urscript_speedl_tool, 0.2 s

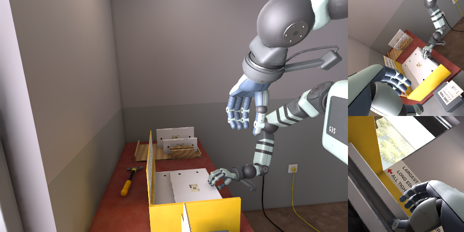R 158 510 798, -79 56 -27, -49 -83 -27, 32, tips 12 17 104, 20 62 105, 3 61 105, -10 61 102. L 150 120 394, -1 100 -2, 17 -2 -99, 36, tips 12 -15 104, 18 -64 105, 3 -64 105, -10 -64 102. Base. Camera 576, -1 22 97, 100 4 0

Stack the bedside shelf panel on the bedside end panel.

speedl(in_tool([0.030, -0.055, -0.084, -0.01, -0.01, -0.01]), a=5) # right
rq_move(164) # right
set_thumb([0.001, 0.005, -0.001]) # right
set_index([0.000, 0.000, 0.000]) # right
set_middle([0.000, 0.000, 0.000]) # right
set_ring([0.000, 0.000, 0.000]) # right
speedl(in_tool([0.000, 0.000, 0.000, 0.00, 0.00, 0.00]), a=5) # left
rq_move(142) # left
set_thumb([0.000, 0.000, 0.000]) # left
set_index([0.000, 0.000, 0.000]) # left
set_middle([0.000, 0.000, 0.000]) # left
set_ring([0.000, 0.000, 0.000]) # left
set_base([0.000, 0.000, 0.00])
